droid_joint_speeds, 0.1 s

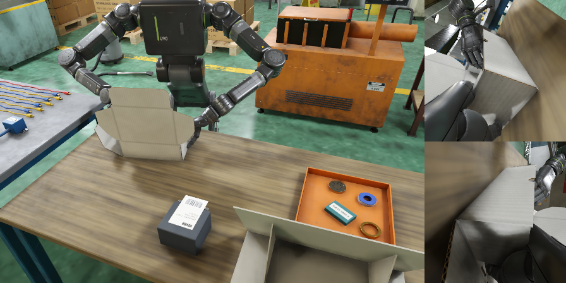R joints 50 48 -79 104 35 -25 -31, 492 -117 24, 70 -2 -72, 2 100 -1, 0, tips 15 40 124, 21 53 125, 4 51 125, -12 50 121, -28 48 109. L joints 51 48 -74 92 103 -29 -82, 487 116 23, 44 -22 -87, 4 97 -22, 4, tips 12 -41 122, 21 -59 125, 4 -61 125, -12 -64 122, -28 -67 110. Torso joints 305. Base. Camera 1489 363 778, -80 -11 -59, -11 99 -4

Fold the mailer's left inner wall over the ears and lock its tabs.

[0.00, 0.00, 0.00, 0.00, 0.00, 0.00, 0.00, 1.00, -0.021, -0.063, 0.041, 0.004, 0.057, 0.040, 0.004, 0.035, 0.027, 0.000, 0.000, 0.000, 0.000, 0.000, 0.000, 0.00, 0.00, 0.00, 0.00, 0.00, 0.00, 0.00, 1.00, -0.002, 0.018, 0.006, 0.000, 0.000, 0.000, 0.000, 0.000, 0.000, 0.000, 0.000, 0.000, 0.000, 0.000, 0.000, 0.000, 0.000, 0.000, 0.00]
